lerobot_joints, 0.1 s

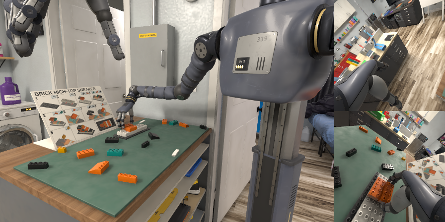R joints -19 46 52 63 83 -89 -79, 266 -653 60, 1 12 -99, 90 44 6, 60, tips 15 10 124, 24 85 125, 6 85 126, -10 42 59, -22 40 53. L joints 88 21 -65 91 54 -98 60, 606 53 398, 0 0 -100, -100 0 0, 96, tips 15 12 123, 21 -106 124, 4 -106 125, -13 -107 122, -28 -104 102. Torso joints 828. Base. Camera 651 353 371, -54 -82 -21, -84 54 2
{"right_j1.pos": -19.2, "right_j2.pos": 46.2, "right_j3.pos": 52.4, "right_j4.pos": 62.7, "right_j5.pos": 83.3, "right_j6.pos": -88.8, "right_j7.pos": -79.5, "right_grip.pos": 62, "right_thumb_x.pos": 15.2, "right_thumb_y.pos": 9.8, "right_thumb_z.pos": 124.4, "right_index_x.pos": 24.1, "right_index_y.pos": 84.6, "right_index_z.pos": 125.5, "right_middle_x.pos": 6.2, "right_middle_y.pos": 84.8, "right_middle_z.pos": 125.7, "right_ring_x.pos": -10.2, "right_ring_y.pos": 41.5, "right_ring_z.pos": 58.6, "right_little_x.pos": -21.8, "right_little_y.pos": 40.3, "right_little_z.pos": 53.1, "left_j1.pos": 88.2, "left_j2.pos": 21.1, "left_j3.pos": -65.3, "left_j4.pos": 91.3, "left_j5.pos": 54.1, "left_j6.pos": -97.7, "left_j7.pos": 59.8, "left_grip.pos": 100, "left_thumb_x.pos": 15.1, "left_thumb_y.pos": 12.0, "left_thumb_z.pos": 123.1, "left_index_x.pos": 21.1, "left_index_y.pos": -105.7, "left_index_z.pos": 124.2, "left_middle_x.pos": 4.0, "left_middle_y.pos": -106.2, "left_middle_z.pos": 125.3, "left_ring_x.pos": -12.5, "left_ring_y.pos": -106.9, "left_ring_z.pos": 121.5, "left_little_x.pos": -28.1, "left_little_y.pos": -104.4, "left_little_z.pos": 102.2, "t1.pos": 828.1, "forward.pos": 0.0, "left.pos": 0.0, "turn_left.pos": 0.0}

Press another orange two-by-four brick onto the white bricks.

{"right_j1.pos": -19.3, "right_j2.pos": 45.7, "right_j3.pos": 52.2, "right_j4.pos": 63.8, "right_j5.pos": 83.0, "right_j6.pos": -88.5, "right_j7.pos": -78.9, "right_grip.pos": 47, "right_thumb_x.pos": 15.3, "right_thumb_y.pos": 16.9, "right_thumb_z.pos": 124.2, "right_index_x.pos": 23.9, "right_index_y.pos": 81.2, "right_index_z.pos": 125.4, "right_middle_x.pos": 6.1, "right_middle_y.pos": 81.0, "right_middle_z.pos": 125.4, "right_ring_x.pos": -10.5, "right_ring_y.pos": 42.0, "right_ring_z.pos": 58.9, "right_little_x.pos": -21.0, "right_little_y.pos": 40.6, "right_little_z.pos": 53.6, "left_j1.pos": 88.2, "left_j2.pos": 21.1, "left_j3.pos": -65.4, "left_j4.pos": 91.2, "left_j5.pos": 54.1, "left_j6.pos": -97.7, "left_j7.pos": 59.7, "left_grip.pos": 100, "left_thumb_x.pos": 15.1, "left_thumb_y.pos": 12.0, "left_thumb_z.pos": 123.1, "left_index_x.pos": 21.1, "left_index_y.pos": -105.7, "left_index_z.pos": 124.2, "left_middle_x.pos": 4.0, "left_middle_y.pos": -106.2, "left_middle_z.pos": 125.3, "left_ring_x.pos": -12.5, "left_ring_y.pos": -106.9, "left_ring_z.pos": 121.5, "left_little_x.pos": -28.1, "left_little_y.pos": -104.4, "left_little_z.pos": 102.2, "t1.pos": 828.0, "forward.pos": -0.2, "left.pos": 0.0, "turn_left.pos": 0.0}
